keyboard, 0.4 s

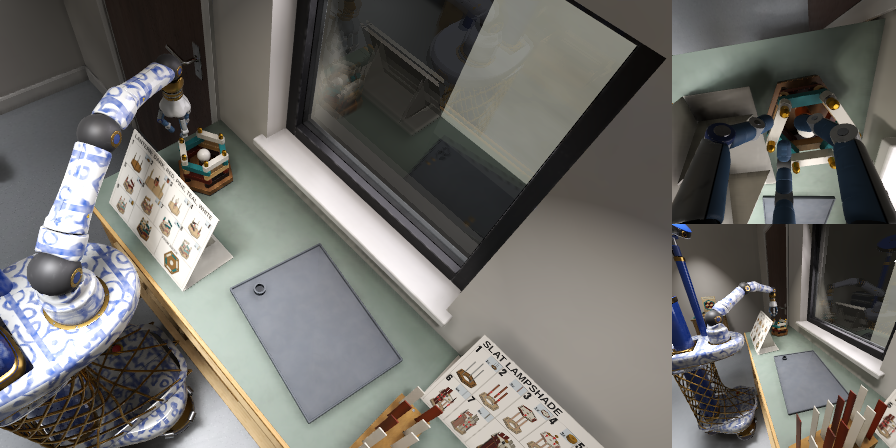R -332 1221 1110, 0 100 1, 100 0 9, 29, tips 0 -23 147, 19 11 147, -19 11 147. Base. Camera 1423, 13 83 54, 99 -15 0

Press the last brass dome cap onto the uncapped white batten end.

> a12 r63 s41 z21 thumb 0 -4 0 index 2 1 0 middle -2 1 0
